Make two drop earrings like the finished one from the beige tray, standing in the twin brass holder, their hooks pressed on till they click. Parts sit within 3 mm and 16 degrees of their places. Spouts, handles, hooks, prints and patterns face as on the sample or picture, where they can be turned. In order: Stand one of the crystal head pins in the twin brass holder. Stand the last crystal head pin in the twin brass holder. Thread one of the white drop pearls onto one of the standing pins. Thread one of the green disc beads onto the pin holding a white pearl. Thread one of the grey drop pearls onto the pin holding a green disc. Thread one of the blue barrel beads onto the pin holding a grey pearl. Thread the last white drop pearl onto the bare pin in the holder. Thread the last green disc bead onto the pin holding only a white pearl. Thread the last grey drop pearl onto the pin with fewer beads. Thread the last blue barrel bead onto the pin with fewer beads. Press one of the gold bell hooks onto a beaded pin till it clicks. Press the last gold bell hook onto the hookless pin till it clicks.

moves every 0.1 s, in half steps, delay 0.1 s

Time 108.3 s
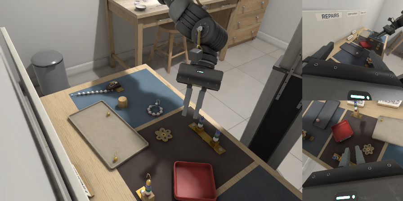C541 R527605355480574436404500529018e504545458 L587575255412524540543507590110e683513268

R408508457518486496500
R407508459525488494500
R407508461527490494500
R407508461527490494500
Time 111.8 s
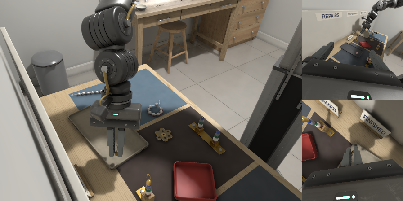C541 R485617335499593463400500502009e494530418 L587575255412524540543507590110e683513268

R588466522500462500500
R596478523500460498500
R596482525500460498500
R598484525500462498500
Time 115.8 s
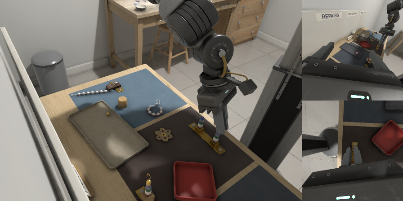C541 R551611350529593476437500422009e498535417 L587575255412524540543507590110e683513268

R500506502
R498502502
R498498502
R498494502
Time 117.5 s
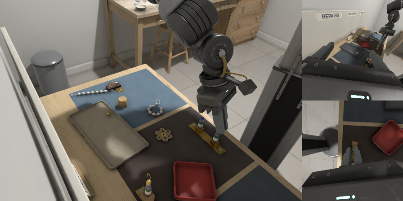C541 R551611351529593477437500422009e498535417 L587575255412524540543507590110e683513268

hold
hold
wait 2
R500496500
R500476500
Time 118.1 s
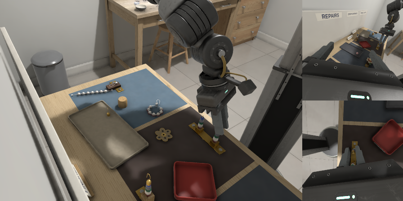C541 R551611351529593477437500422018e498535417 L587575255412524540543507590110e683513268

R498454500
R494448501500502500500
R481458506500508500500
R452478516500518500500
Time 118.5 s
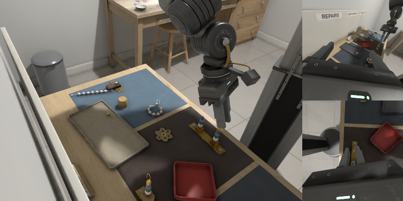C541 R551604351529593476437500423018e495531416 L587575255412524540543507590110e683513268

R423494525500526500500
R400506533500534500500
R390512536500538500500
R388514538500538500500
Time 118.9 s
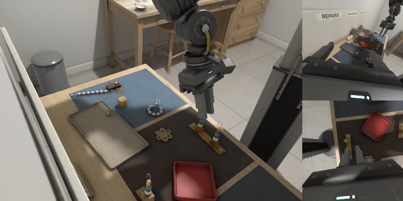C541 R534601356523593471422500437018e490526432 L587575255412524540543507590110e683513268

R386514537500538500500
R388514536500538500500
R386516537500540500500
R388516536500538500500
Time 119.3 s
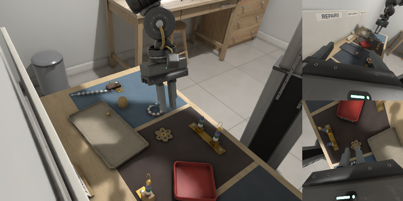C541 R510605364515593466408501461018e488522446 L587575255412524540543507590110e683513268

R388516538500538500500
R388516538500538502500
R390516536500538502500
R400522535500536502500
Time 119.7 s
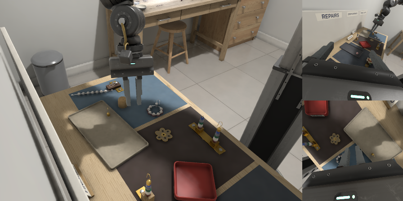C541 R487608371505593463401500488018e487520454 L587575255412524540543507590110e683513268

R419524528500528500500
R450530517500518500500
R477530506
R496520502
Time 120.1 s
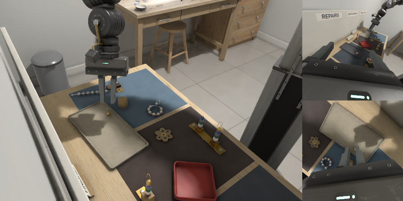C541 R472613376499593463400501505018e488521455 L587575255412524540543507590110e683513268

R500506500
hold
hold
R500514498
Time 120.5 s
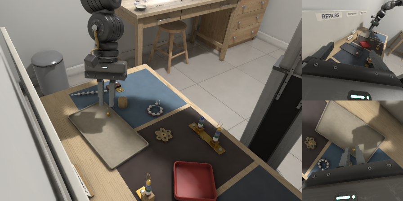C541 R472615376498593463400500505018e488522454 L587575255412524540543507590110e683513268

R500530498
R502542498
R502542498
R502534500
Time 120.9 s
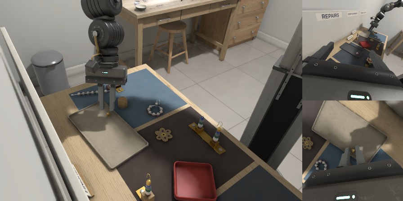C541 R472621376499593463400500505018e490526452 L587575255412524540543507590110e683513268

R500520500
R500510500
hold
hold
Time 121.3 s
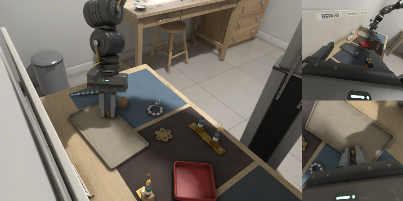C541 R472625375498593463400500505018e491527451 L587575255412524540543507590110e683513268

R500500502500500500482
hold
hold
hold
hold
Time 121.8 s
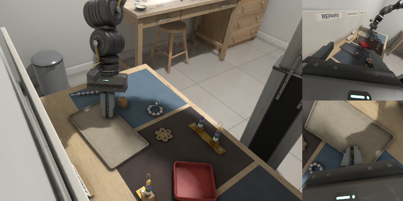C541 R472625376498593463400500505009e491527451 L587575255412524540543507590110e683513268

hold
R502484500500506498500
R502468500502512496500
R504460500507520493500
R510464499507528487500e488480495
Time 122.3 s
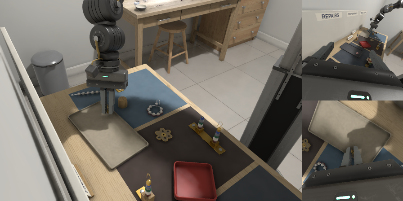C541 R473620376498594465401503513009e490525452 L587575255412524540543507590110e683513268

R516468498509534485500
R522472496511536485500
R527474494511534487500
R531480495511534487500
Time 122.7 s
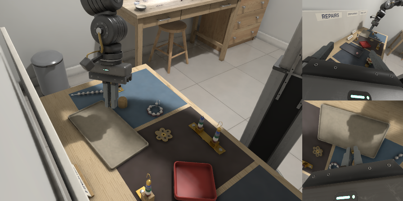C541 R476615375500596471407510535009e488523451 L587575255412524540543507590110e683513268

R533482495511536489500
R535486493511536489500
R537490493511536491500
R537492493511538491500
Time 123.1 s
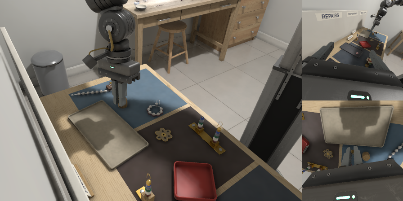C541 R484611374501598479422513561009e488524446 L587575255412524540543507590110e683513268

R537492493511538493500
R535494493511538493500
R537494493511536493500
R537494493511536495500e499500466
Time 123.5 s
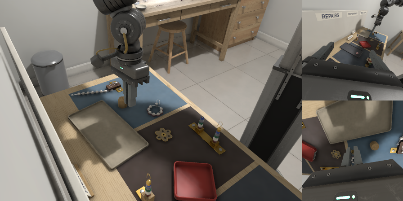C541 R491610373501599486441512580009e489526440 L587575255412524540543507590110e683513268

R537494491511538495500e494488459
R537496493512538497500e492482455
R537496493512538497500e492480453
R537494493510538497500e494478453
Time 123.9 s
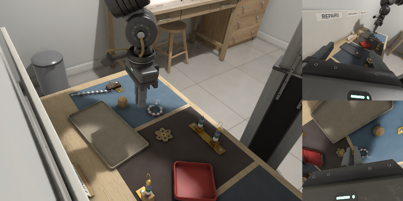C541 R499609371500600494465506594009e488523432 L587575255412524540543507590110e683513268

R537494493510538499500e495476451
R537494493510538501500e497476447
R537496493512538501500e499476446
R535494493512538501500e501474444
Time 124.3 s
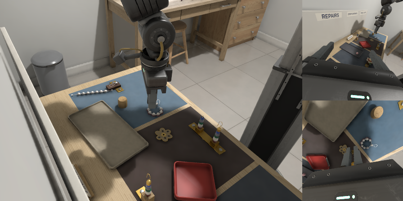C541 R506608370500600500488500599009e487519424 L587575255412524540543507590110e683514268

R537494493512538503500e503474442
R539494494510538503500e505472442
R537494493510538505500e510472441
R535494493510538505500e512472439
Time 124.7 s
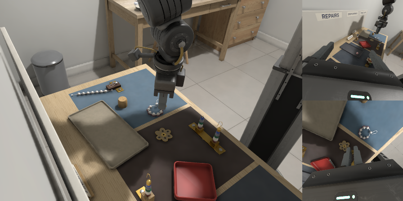C541 R514607369498600509519492598009e488512410 L587575255412524540543507590110e683513268

R535494495509538507500e516472435
R537494495509538507500e518472437
R537494493509538509500e525472432
R535496493509536509500e526472434
